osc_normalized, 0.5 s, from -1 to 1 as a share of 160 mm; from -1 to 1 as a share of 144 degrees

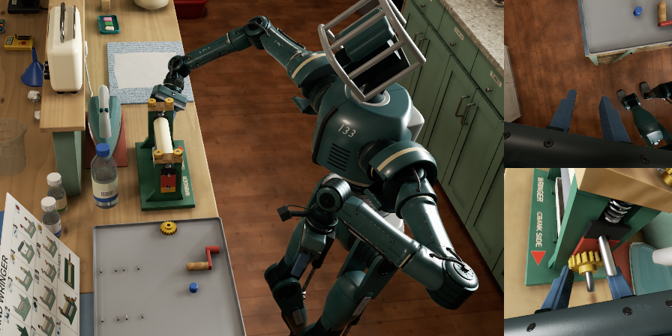R 415 -526 942, 52 61 -60, 83 -20 52, 43. L 350 291 1127, 27 1 -96, -55 -82 -16, 34. Base. Camera 952 1141 2286, -36 -67 -65, -91 40 9

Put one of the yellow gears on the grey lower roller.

[0.006, 0.025, 0.001, -0.003, 0.000, -0.003, 0.43, 0.000, 0.000, 0.000, 0.000, 0.000, 0.000, 0.38, 0.000, 0.000, 0.000]
